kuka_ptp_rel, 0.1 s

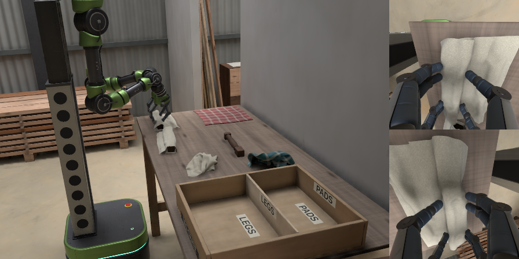R joints -30 -9 114 -9 -80 -146, 373 -36 39, -24 11 -96, -97 2 24, 42, tips 0 -30 145, 12 29 147, -12 29 147. L joints -23 -11 116 -4 -78 -158, 377 76 39, -25 -9 -96, 97 -7 -24, 42, tips 0 30 145, 12 -29 146, -12 -29 147. Torso joints 704. Base. Camera 104 -1969 685, 23 91 -35, 97 -26 -4

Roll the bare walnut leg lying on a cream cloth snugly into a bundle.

R: PTP_REL {A1 0.31, A2 0.32, A3 -0.75, A4 0.68, A5 -0.32, A6 -0.42}
R: GRIP(42.5)
L: PTP_REL {A1 0.15, A2 0.37, A3 -0.84, A4 0.43, A5 -0.41, A6 -0.26}
L: GRIP(41.9)
